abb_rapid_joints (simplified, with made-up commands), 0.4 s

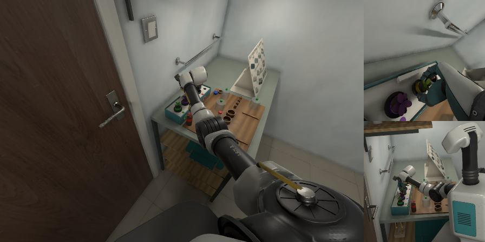R joints 56 16 46 -3 -63 21, 683 -443 89, 3 -2 -100, 86 -50 4, 32, tips 14 22 124, 24 70 125, 6 69 126, -10 43 56, -22 42 51. Torso joints 324. Base. Head -28 45. Camera 89 -42 623, 58 -33 -74, -47 -88 2
MoveAbsJ [55.7,16.3,46.2,-3.3,-62.9,21.0], v10, fine, tool0;
g_MoveTo 32.1;
Set_thumb [13.9,22.2,124.4];
Set_index [23.7,69.7,125.4];
Set_middle [5.6,68.8,126.0];
Set_ring [-10.4,43.0,55.7];
Set_little [-22.0,42.0,50.7];
Set_torso [324.4];
Set_base [0.0,0.0,0.0];
Set_head [-28.0,45.1];

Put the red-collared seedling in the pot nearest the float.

MoveAbsJ [56.6,16.5,56.3,-3.9,-74.2,21.5], v150, fine, tool0;
g_MoveTo 47.4;
Set_thumb [15.0,15.1,124.5];
Set_index [23.7,77.8,125.3];
Set_middle [6.2,78.6,125.5];
Set_ring [-10.2,40.6,61.7];
Set_little [-21.4,39.2,57.2];
Set_base [0.0,0.1,0.0];
